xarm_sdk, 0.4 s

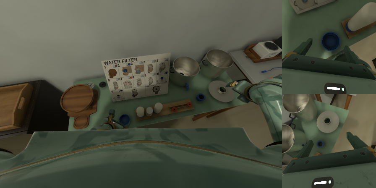R 336 -511 249, 42 -43 -80, -71 -70 1, 110. L 247 123 62, 47 -24 -85, -46 -89 0, 104. Base. Head -1 63. Camera 106 -1 706, 45 -1 -89, -2 -100 0
right.set_servo_cartesian([335.8, -510.8, 248.7, 179.6, -36.9, -44.9])
right.set_gripper_position(850)
left.set_servo_cartesian([246.5, 123.1, 61.6, -179.7, -31.5, -27.7])
left.set_gripper_position(804)
base.move(0.0, 0.0, 0.0)
head.move(-1.2, 63.2)

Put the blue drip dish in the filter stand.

right.set_servo_cartesian([335.7, -511.3, 248.4, 179.6, -36.9, -44.9])
left.set_servo_cartesian([251.0, 116.4, 54.3, -179.7, -31.5, -27.7])
base.move(0.0, 0.2, 0.0)
